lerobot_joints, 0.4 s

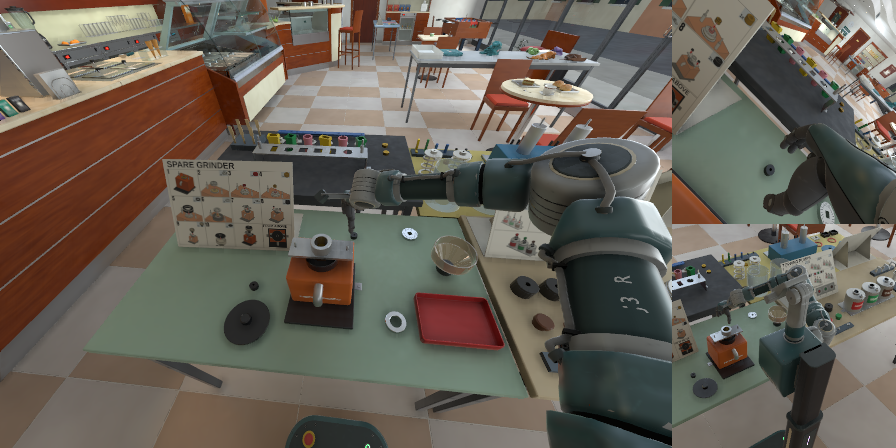R joints 101 21 -120 88 63 -46 73, 635 16 139, 0 1 -100, 98 22 0, 69, tips 15 5 125, 23 89 126, 6 90 125, -10 40 66, -21 39 59. Torso joints 694. Base. Head 6 46. Camera 135 6 636, 69 7 -72, 10 -99 0
{"j1.pos": 101.2, "j2.pos": 20.8, "j3.pos": -119.9, "j4.pos": 88.5, "j5.pos": 62.9, "j6.pos": -45.9, "j7.pos": 73.1, "grip.pos": 72, "thumb_x.pos": 15.4, "thumb_y.pos": 5.2, "thumb_z.pos": 124.9, "index_x.pos": 23.4, "index_y.pos": 88.6, "index_z.pos": 125.6, "middle_x.pos": 6.0, "middle_y.pos": 90.2, "middle_z.pos": 125.4, "ring_x.pos": -9.7, "ring_y.pos": 40.2, "ring_z.pos": 66.0, "little_x.pos": -21.3, "little_y.pos": 38.7, "little_z.pos": 59.5, "t1.pos": 693.7, "forward.pos": 0.0, "left.pos": 0.0, "turn_left.pos": 0.0, "pan.pos": 5.7, "tilt.pos": 45.9}

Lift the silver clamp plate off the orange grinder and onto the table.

{"j1.pos": 110.4, "j2.pos": 20.8, "j3.pos": -115.9, "j4.pos": 101.5, "j5.pos": 66.7, "j6.pos": -59.2, "j7.pos": 83.5, "grip.pos": 65, "thumb_x.pos": 15.3, "thumb_y.pos": 5.0, "thumb_z.pos": 124.9, "index_x.pos": 23.6, "index_y.pos": 87.9, "index_z.pos": 125.7, "middle_x.pos": 6.0, "middle_y.pos": 88.3, "middle_z.pos": 125.3, "ring_x.pos": -9.8, "ring_y.pos": 40.2, "ring_z.pos": 66.0, "little_x.pos": -21.5, "little_y.pos": 39.4, "little_z.pos": 59.8, "t1.pos": 693.1, "forward.pos": 0.0, "left.pos": 0.0, "turn_left.pos": 0.0, "pan.pos": 5.7, "tilt.pos": 45.9}
